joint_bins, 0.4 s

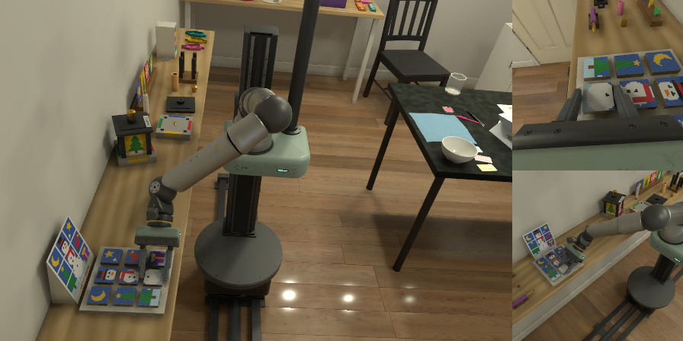R joints -9 60 -55 108 -49 -62 -119, 647 -255 870, 81 0 -58, 0 -100 0, 51. Torso joints 493. Base. Camera 1343 -91 1799, -78 7 -63, 1 100 10

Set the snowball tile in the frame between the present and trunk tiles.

125 115 121 133 115 129 133 210 128 128 128 128
